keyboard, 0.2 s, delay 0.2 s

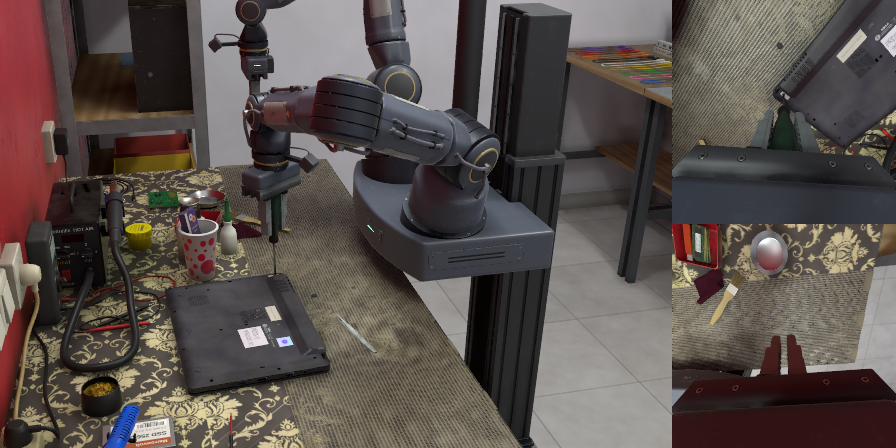R -186 515 1837, 0 100 0, -24 0 97, 8. L -114 620 1378, 0 100 0, -63 0 -78, 26. Base. Camera 747, 0 41 91, 100 -1 0

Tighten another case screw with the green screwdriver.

L> a1 s1 q23 x26
